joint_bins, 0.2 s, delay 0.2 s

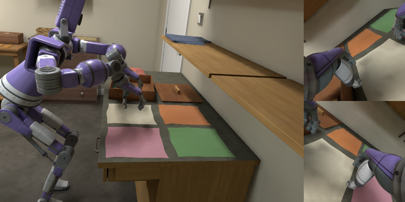R joints 108 80 -72 122 63 -65 45, 507 -308 86, 1 0 -100, 100 3 1, 55, tips 15 11 125, 21 80 125, 4 81 125, -12 82 122. L joints 120 4 -84 100 48 -99 91, 509 -112 98, 2 0 -100, -100 -2 -2, 56, tips 15 -11 125, 21 -82 126, 4 -83 125, -12 -83 121. Torso joints 312. Base. Camera 436 -1433 585, 13 92 -38, 99 -11 9

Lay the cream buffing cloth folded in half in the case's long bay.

119 127 124 127 117 137 133 121 128 131 128 128 128 128 128 128 128 128 127 128 120 128 121 127 119 133 131 119 128 126 128 128 129 128 128 129 128 128 128 128 128 128 128 128
